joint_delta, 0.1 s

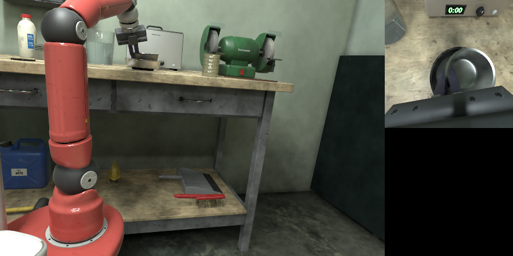R joints 20 -8 21 79 5 75 148, 488 40 948, 54 5 -84, 48 -84 25, 7. Torso joints 179. Camera -518 -433 948, 95 20 -25, 22 -97 9

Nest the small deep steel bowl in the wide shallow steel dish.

R500502501500500503501516
